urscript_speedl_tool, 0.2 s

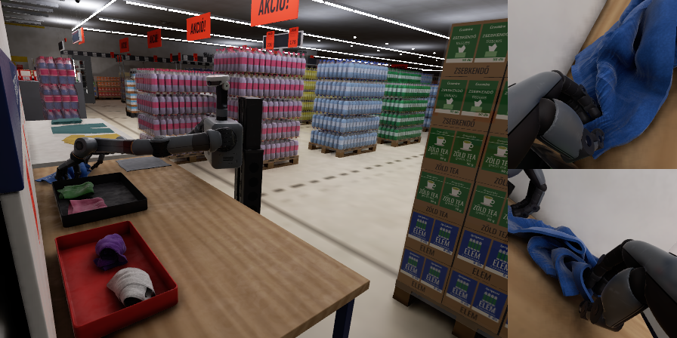R -907 511 1607, -40 85 -34, -64 -53 -55, 18, tips 17 32 122, 25 65 124, 6 67 124, -14 65 121. L -870 519 1367, 0 100 0, 100 0 -8, 17, tips 18 -35 120, 25 -66 123, 6 -70 123, -15 -69 121. Base. Camera 537, 1 29 96, 100 -4 0

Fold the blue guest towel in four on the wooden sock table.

speedl(in_tool([0.006, 0.021, 0.012, -0.13, -0.02, -0.01]), a=5) # right
rq_move(206) # right
set_thumb([-0.002, 0.016, -0.004]) # right
set_index([-0.001, -0.015, 0.002]) # right
set_middle([0.000, -0.019, 0.002]) # right
set_ring([0.001, -0.006, 0.000]) # right
speedl(in_tool([-0.001, 0.002, -0.004, 0.00, 0.00, 0.00]), a=5) # left
rq_move(229) # left
set_thumb([0.000, -0.012, 0.002]) # left
set_index([0.002, 0.012, 0.002]) # left
set_middle([0.000, 0.012, 0.001]) # left
set_ring([0.001, 0.010, 0.000]) # left
set_base([0.000, 0.000, 0.00])
